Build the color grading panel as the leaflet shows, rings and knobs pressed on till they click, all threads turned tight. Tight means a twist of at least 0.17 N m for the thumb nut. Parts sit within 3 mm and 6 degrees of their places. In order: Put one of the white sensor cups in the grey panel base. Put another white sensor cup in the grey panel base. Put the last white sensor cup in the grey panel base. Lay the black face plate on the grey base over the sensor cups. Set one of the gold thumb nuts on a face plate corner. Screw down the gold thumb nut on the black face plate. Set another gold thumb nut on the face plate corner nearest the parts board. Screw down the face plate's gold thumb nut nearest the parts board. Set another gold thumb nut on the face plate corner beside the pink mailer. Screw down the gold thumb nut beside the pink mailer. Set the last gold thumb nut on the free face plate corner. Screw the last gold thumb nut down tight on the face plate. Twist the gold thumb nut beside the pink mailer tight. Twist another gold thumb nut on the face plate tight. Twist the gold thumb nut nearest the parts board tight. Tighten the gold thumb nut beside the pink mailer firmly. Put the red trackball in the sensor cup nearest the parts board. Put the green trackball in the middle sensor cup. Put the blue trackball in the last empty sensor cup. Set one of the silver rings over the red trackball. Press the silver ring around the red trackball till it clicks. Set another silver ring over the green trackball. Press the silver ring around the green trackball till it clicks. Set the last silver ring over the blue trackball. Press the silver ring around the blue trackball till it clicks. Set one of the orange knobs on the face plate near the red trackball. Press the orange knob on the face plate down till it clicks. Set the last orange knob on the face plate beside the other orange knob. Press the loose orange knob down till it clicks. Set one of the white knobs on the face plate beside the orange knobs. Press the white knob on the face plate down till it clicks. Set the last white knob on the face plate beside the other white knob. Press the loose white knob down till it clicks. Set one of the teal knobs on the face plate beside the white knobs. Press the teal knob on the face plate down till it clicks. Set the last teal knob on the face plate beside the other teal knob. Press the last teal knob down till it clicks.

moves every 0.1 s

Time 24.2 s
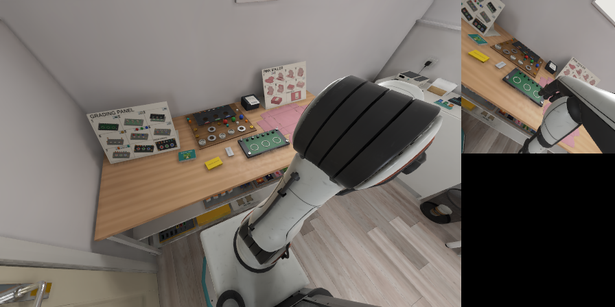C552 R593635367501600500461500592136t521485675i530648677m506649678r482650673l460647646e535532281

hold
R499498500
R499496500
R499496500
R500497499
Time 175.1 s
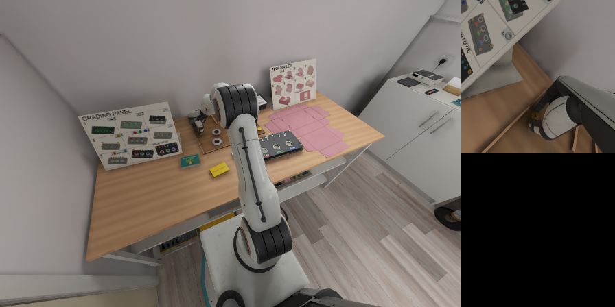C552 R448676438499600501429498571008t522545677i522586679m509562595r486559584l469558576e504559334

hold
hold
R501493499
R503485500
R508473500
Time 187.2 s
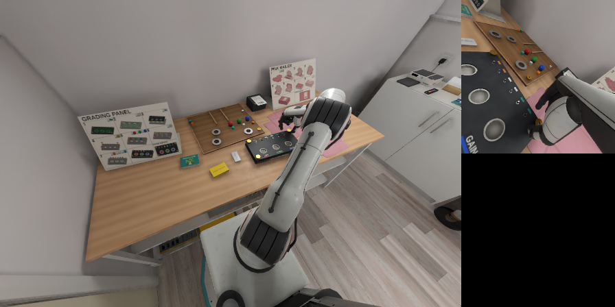C552 R591668431501600500428500569024t520534677i522598678m509561605r486557594l470555584e564567332

R530499494t502502500
R530499518t499500500
R512500530
R488500530
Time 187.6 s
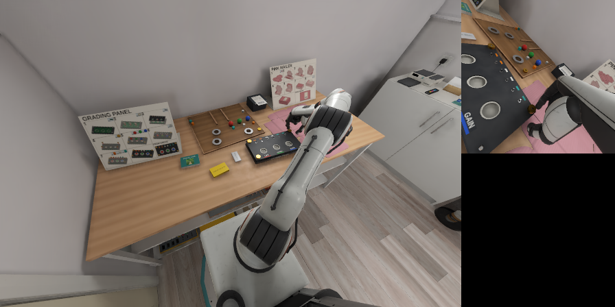C552 R601668435499600500428500569023t521536677i522598678m509561605r486557594l470555584e570578335

R470499511
R467498486
R480497476
R502498486t508506500
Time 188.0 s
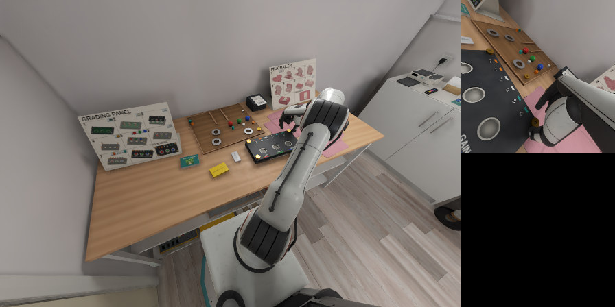C552 R590668434500600500428500569027t518531677i522598678m509561605r486557594l470555584e564570333

R518499498t506506499
R514500500t501501500
hold
hold
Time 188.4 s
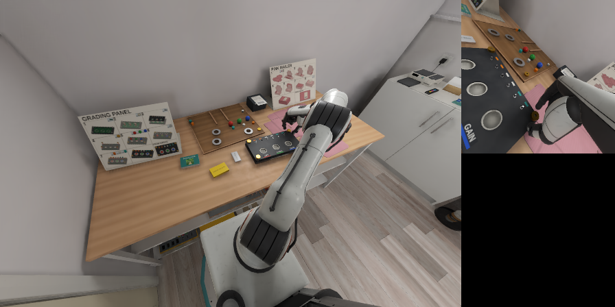C552 R595669434500600500428500569023t522536677i522598678m509561605r486557594l470555584e567572334

R500499499t499499500
R500499499
hold
R499499497
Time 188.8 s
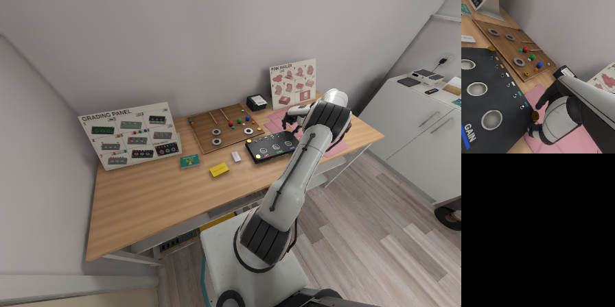C552 R595669434500600500428500569024t521535677i522598678m509561605r486557594l470555584e567572334

R499499486
R500499476
R510498491
R523499516
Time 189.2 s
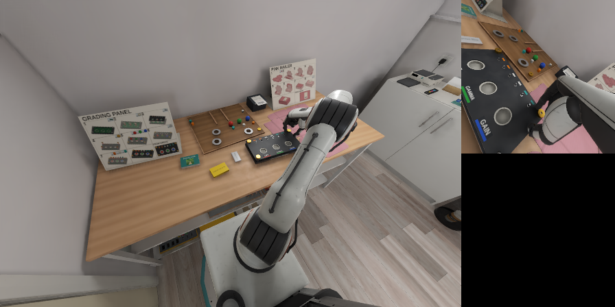C552 R597668429500600501428499569024t521535677i522600679m509562605r486557594l470555584e567569331

R515500530
R492500531i499495499
R471499515i499499500
R466498489
